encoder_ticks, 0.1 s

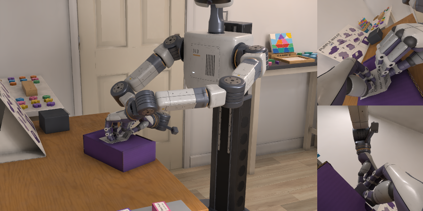R joints 51 22 -88 99 -56 -76 89, 614 5 925, 94 -4 -34, 34 20 92, 9, tips 15 33 126, 21 57 125, 4 56 126, -12 54 121, -28 53 109. L joints 78 19 -80 53 122 -58 -64, 672 3 910, 4 -26 -97, -11 96 -26, 0, tips 15 -46 123, 21 -54 126, 4 -52 125, -12 -47 122, -28 -49 109. Torso joints 649. Base. Camera 1712 1162 1493, -71 -64 -28, -67 74 0
2628,2293,1045,3177,1409,1179,3058,9,15,33,126,21,57,125,4,56,126,-12,54,121,-28,53,109,2937,2260,1140,2651,3441,1388,1315,0,15,-46,123,21,-54,126,4,-52,125,-12,-47,122,-28,-49,109,649,0,0,2048

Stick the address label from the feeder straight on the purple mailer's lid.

2628,2294,1046,3179,1410,1178,3057,19,15,29,123,21,63,125,4,63,125,-12,63,121,-27,65,109,2930,2255,1139,2641,3440,1388,1307,0,15,-49,123,20,-49,124,4,-51,125,-12,-47,122,-28,-49,109,649,0,0,2048
